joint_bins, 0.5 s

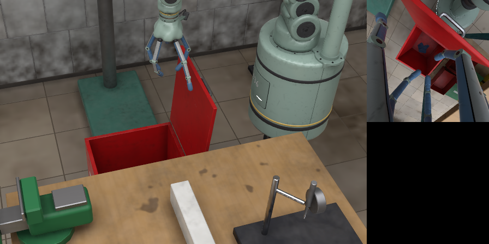R joints 11 9 -6 26 14 16 -87, 453 -50 951, 3 0 -100, 31 95 1, 180, tips 0 -135 174, 35 -11 192, 76 105 177, -14 20 191, -23 -8 191. Torso joints 138. Camera 888 1354 2092, -25 -69 -68, -95 31 3

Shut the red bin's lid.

124 107 137 156 118 112 118 254 128 126 126 128 128 128 128 128 128 128 128 128 128 128 128 128
